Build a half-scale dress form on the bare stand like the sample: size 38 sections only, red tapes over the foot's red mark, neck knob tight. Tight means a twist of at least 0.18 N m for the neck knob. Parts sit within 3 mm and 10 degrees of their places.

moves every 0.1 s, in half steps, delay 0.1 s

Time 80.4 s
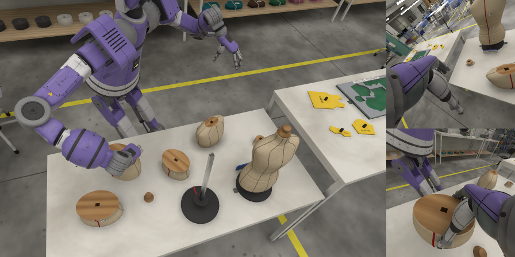C551 R447728393466592520559505580096t514479619i521603625m504603626r487600621e391647377 L552680501500600500410500543096t515512623i521394624m504394625r487393622e521679570

R567472505496538502500
R564460504496538502500
R559450503498536501500
R555440503497536499500
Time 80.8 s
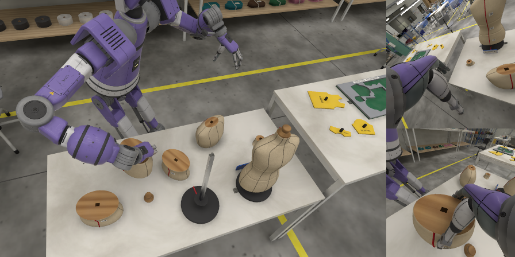C551 R461721394471592526579508560096t514479619i521603625m504603626r487600621e392646377 L552680501500600500410500543096t515512623i521394624m504394625r487393622e521679570

R550432502497536499500
R547424502499538498500t498518504r501493502
R545420501499538498500
R543418497497536499500
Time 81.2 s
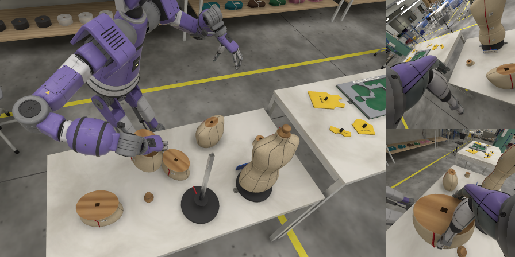C551 R472705395480593532593508536096t514479619i521603625m504603626r488600622e389649379 L552680501500600500410500543096t515512623i521394624m504394625r487393622e521679570

R541416493497536499500
R542412491499538498500r501495501
R539418488502536499500
R539418484499536498500
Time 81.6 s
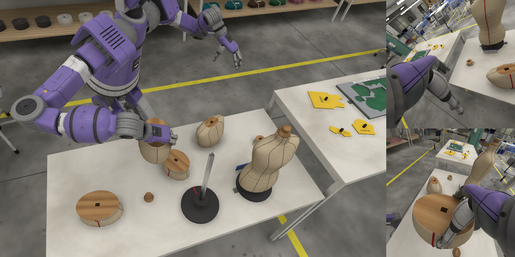C551 R482687393490593534599508510096t515478619i521603625m504603626r488600622e390647378 L552680501500600500410500543096t515512623i521394624m504394625r487393622e521679570

R538420482499536498500
R539422479499538498500
R538428477499538498500
R536434474501536497500
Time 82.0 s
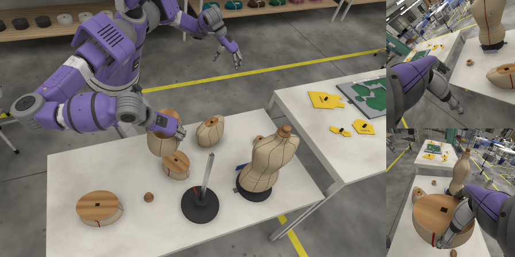C551 R490671389500594535598507482096t515478619i521603625m504603626r488600622e394641375 L552680501500600500410500543096t515512623i521394624m504394625r487393622e521679570

R539434470501536497500
R538442468499536498500
R539444466498538496500
R536448465498536496500
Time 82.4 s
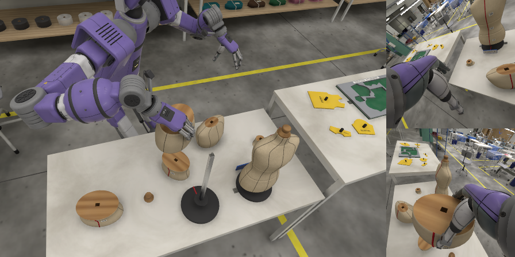C551 R499658382511594533590505456096t515478619i521603625m504603626r488600622e400631372 L552680501500600500410500543096t515512623i521394624m504394625r487393622e521679570

R539448461500538496500
R539454461501536497500t498519505i498476504m501484501r500494501
R539456461499536498500e536454496
R536460460499536498500
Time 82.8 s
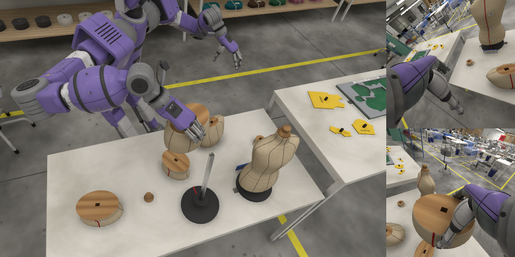C551 R508647374522593529575503433096t515478618i521603625m504602626r488600622e407620371 L552680501500600500410500543096t515512623i521394624m504394625r487393622e521679570

R538462459498536496500
R538464459498536496500
R536470460498536496500
R532478465498532496500
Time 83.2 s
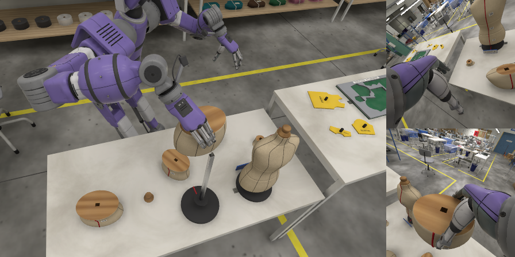C551 R516639365530593521554502416096t515478618i521603625m504602626r487599622e415611372 L552680501500600500410500543096t515512623i521394624m504394625r487393622e521679570

R527484469499526498500
R522494476499522498500
R514502482497516499500
R506504490497510499500
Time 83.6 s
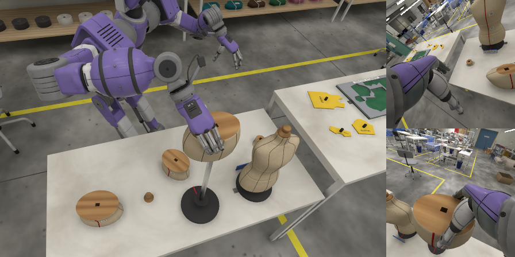C551 R522637358535593514537500407096t515478619i521603625m504602626r487599622e421606373 L552680501500600500410500543096t515512623i521394624m504394625r487393622e521679570

hold
hold
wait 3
R499498503
hold
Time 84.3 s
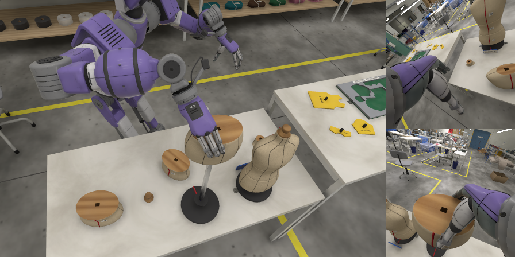C551 R523638357535593512535499406096t515478619i521603625m504602626r487599622e422606373 L552680501500600500410500543096t515512623i521394624m504394625r487393622e521679570

hold
hold
R499508494503498496500
R498514487503498492500
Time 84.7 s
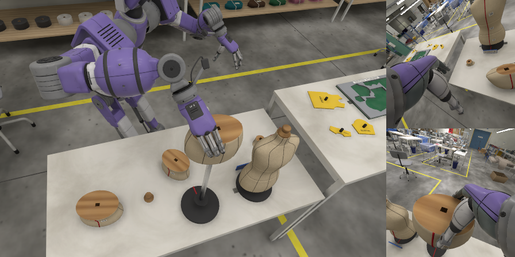C551 R523638357536592513535500406096t515478619i521603625m504602626r487599622e421606373 L552680501500600500410500543096t515512623i521394624m504394625r487393622e521679570

R498520487503498492500
R499518494
R499520498
R500518500
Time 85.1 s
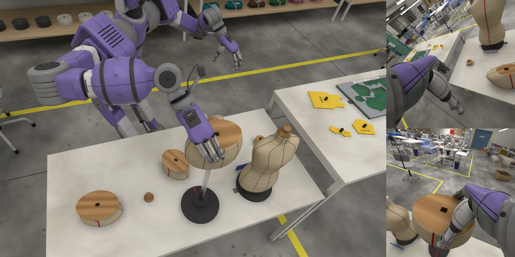C551 R522643356539591515536499407096t515478619i521603625m504602626r487599622e419609372 L552680501500600500410500543096t515512623i521394624m504394625r487393622e521679570

R500518500
R500514500
R500510500
R500508500
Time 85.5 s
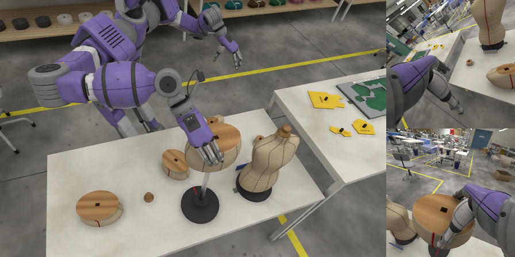C551 R523646356539591515536499407096t515478619i521603625m504602626r487599622e419611372 L552680501500600500410500543096t515512623i521394624m504394625r487393622e521679570

R498508501
R498510501
R498514501
R499516503
